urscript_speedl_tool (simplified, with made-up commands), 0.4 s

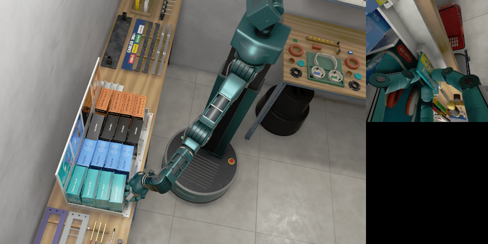R -4 1548 514, -41 87 -26, 47 -5 -88, 19, tips 0 -19 152, 15 9 153, -15 9 152. Base. Camera 1594, 13 85 51, 99 -15 0

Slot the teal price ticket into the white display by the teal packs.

speedl(in_tool([-0.011, 0.012, -0.075, -0.07, 0.01, 0.06]), a=5)
rq_move(214)
set_thumb([0.000, 0.000, 0.002])
set_index([0.006, 0.004, -0.002])
set_middle([-0.004, 0.003, -0.001])
set_base([0.000, 0.000, 0.000])
